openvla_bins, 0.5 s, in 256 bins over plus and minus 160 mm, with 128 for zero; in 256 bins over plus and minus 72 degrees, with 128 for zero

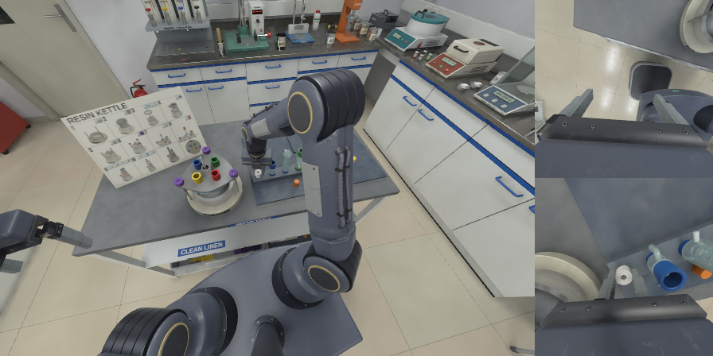R -38 -24 744, -1 57 82, 100 4 -2, 28. L -427 149 350, 0 57 82, 93 -31 22, 110. Base. Head -22 55. Camera 659, 0 -57 -82

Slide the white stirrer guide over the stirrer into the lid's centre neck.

114 104 86 128 120 117 0 128 128 128 128 128 128 255 128 128 128 128 128
